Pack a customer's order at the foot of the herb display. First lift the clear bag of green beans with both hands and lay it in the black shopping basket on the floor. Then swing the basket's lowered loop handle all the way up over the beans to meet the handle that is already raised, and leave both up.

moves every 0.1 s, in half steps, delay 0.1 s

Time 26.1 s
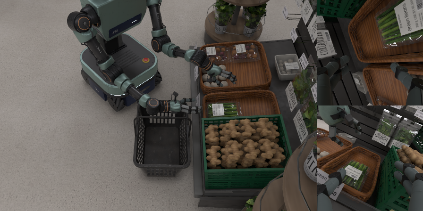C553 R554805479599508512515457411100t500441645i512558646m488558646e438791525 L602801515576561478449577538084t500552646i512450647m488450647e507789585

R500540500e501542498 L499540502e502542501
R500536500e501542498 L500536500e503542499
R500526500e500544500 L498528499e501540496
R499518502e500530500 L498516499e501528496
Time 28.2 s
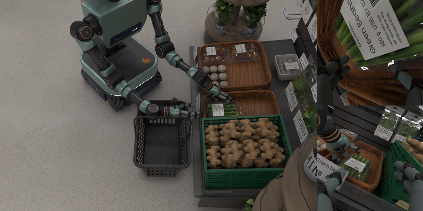C553 R554815479599508512514457411100t500441645i512558646m488558646e438801525 L605837508570566473453571552082t500550646i512450647m488450647e513799586

L491510454496520499500t500503500
L492508452494520500500
L491506454494518500500
L488506451492518499500t500504500
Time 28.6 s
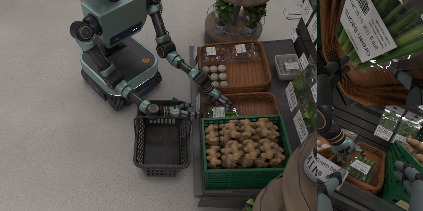C553 R554815479599508512515457411100t500441645i512558646m488558646e438801525 L604837499566565462462572558082t500549646i512450647m488450647e516796583

L486504450490516498500t500505500
R502498501 L482496455492516497500t500504500
R500500500 L476488466499514497500t500503500
L472476471501514496500
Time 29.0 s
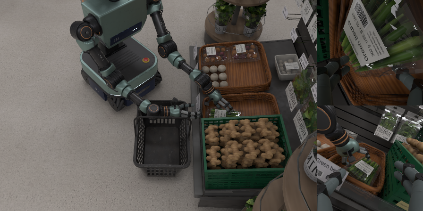C553 R554815479599508512515457411100t500441645i512558646m488558646e439801525 L603836493562563454472572563088t500555645i512450647m488450647e517795582

L471464475501512496500t500499500
L470452478504512495500t500494501
L471450481504514495500t500492501
L468444476502516494500t500490501
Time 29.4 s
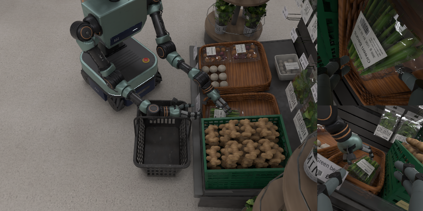C553 R554815478599508512514457411100t500441645i512558646m488558646e438802525 L600831490561563452483570570093t500561645i512450647m488450647e515795581

L466440471502518494500t500487501
L464446464503520492500t500485501
L467462462505524491500t500486501
R500498500 L471488462508526495500t500487501
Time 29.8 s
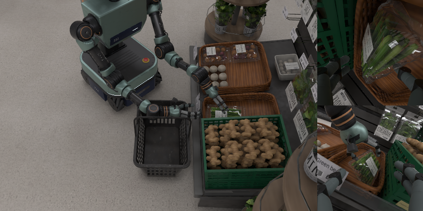C553 R554815479599508512514457411100t500441645i512558646m488558646e438801525 L594819485557561445502566575087t500554645i512450647m488450647e512795579

L480522467509522499500t500488501
L494528481513516500500
L497520490518512502500t500496500
L501506496515506501500t500499500
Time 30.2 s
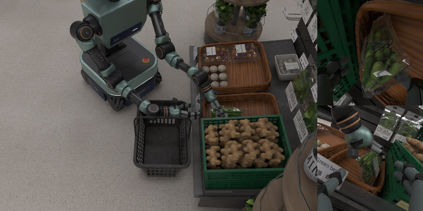C553 R554815478599508512515457411100t500441645i512558646m488558646e438801525 L591824480550567445512558581078t500545646i512450647m488450647e515791576

L501502498t500501500
R498498499 L498498499
Li500501500m500501500
Lt500501500i500509500m500509500
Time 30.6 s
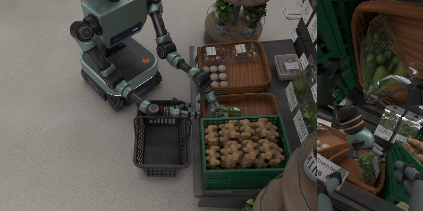C553 R554815478599508512515457411100t500441645i512558646m488558646e438801525 L591825480549568446513555582080t500548646i512450647m488450647e515790575

Lt500501500i500511500m500511500
Lt500501500i500511500m500511500
Li500512500m500512500
Li500512500m500512500
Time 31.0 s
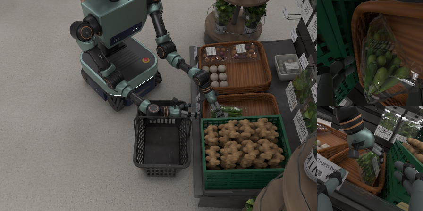C553 R554815478599508512515457411100t500441645i512558646m488558646e438801525 L591825480549568446513555582072t500550646i512461647m488461647e515791575

Li500512500m500512500
Lt500495500i500501499m500501499
Lt500487499i500503498m500503498
Lt500479498i500507497m500507497
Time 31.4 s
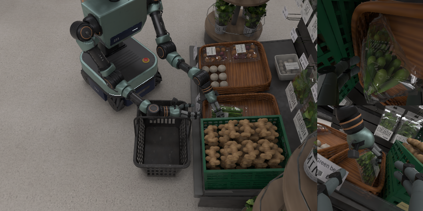C553 R554815478599508512515457411100t500441645i512558646m488558646e438801525 L591825480549568446513555582059t500547645i512470646m488470646e515791575

Lt500477497i500512497m500512497
Lm500512497
Lt500477496i500517497m500519496
Li500517496m500519495
Li500517496m500519495
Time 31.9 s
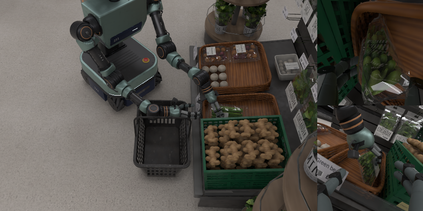C553 R554815478599508512515457411100t500441645i512558646m488558646e438801525 L591825480549569446513555582048t500539645i512474645m488473646e515791575

Lt500478495i500515496
hold
Li500512496m500514496
L500496500
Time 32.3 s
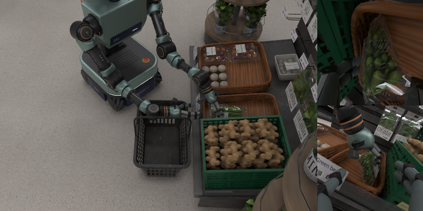C553 R554815478599508512515457411100t500441645i512558646m488558646e438801525 L591825480549569446513555582042t500537645i512478645m488476645e515790575

R503496499497500501500t500509500i500494500m500494500 L500492500501500504500
R517494495487500502500i500489500 L501480498499496515500
R531490490478498503500t500507500i500489500m500494500 L501466498497494525500
R545492487471498504500t500501500i500494500m500494500 L498458499497492533500
R550500484468498507500i500497500m500494500 L494454500498490535500
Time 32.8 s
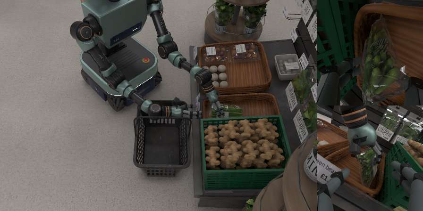C553 R558814477599511512516448416084t500449645i512548646m488552646e443798522 L591821479542574447503557582042t500536644i512478645m488476646e520787573

R551514489471498509500 L492462504500492534500
R544526490479500511500t500503500 L492474505502494529500
R534538495489504513500t500504500 L494486504500498517500
R527536497498508512500i500497500m500496500
